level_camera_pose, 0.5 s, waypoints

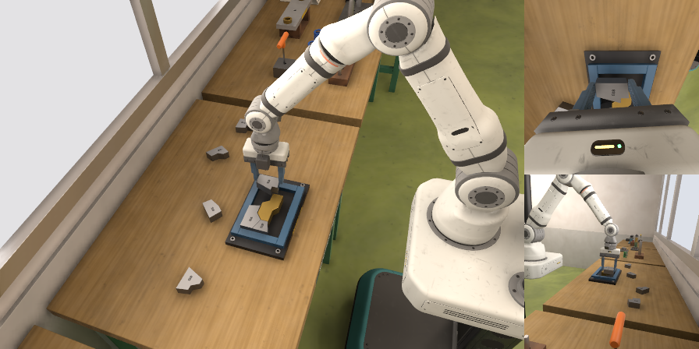R -39 826 724, 1 100 0, 97 0 -25, 60. Camera 1720, -5 75 66, 100 7 0
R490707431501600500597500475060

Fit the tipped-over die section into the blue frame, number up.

R490709431500600500597500475050
